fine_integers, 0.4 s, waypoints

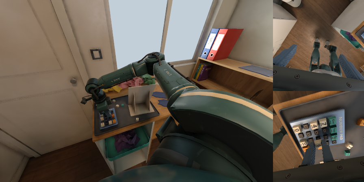R 460 -223 65, -7 -13 -99, 89 -46 0, 18. L 380 171 335, 0 0 -100, 0 -100 0, 110. Base. Head -48 36. Camera 88 -64 503, 54 -60 -59, -74 -67 0
46029,-22277,6542,26133,15894,-2017,1779,38036,17064,33478,-31415,-7,-4,11000,0,0,0,-8370,6300

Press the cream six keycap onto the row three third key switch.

46142,-22275,6440,26151,15884,-1970,1477,38020,17024,33503,-31417,-6,-1,11000,-2,-2,0,-8365,6302
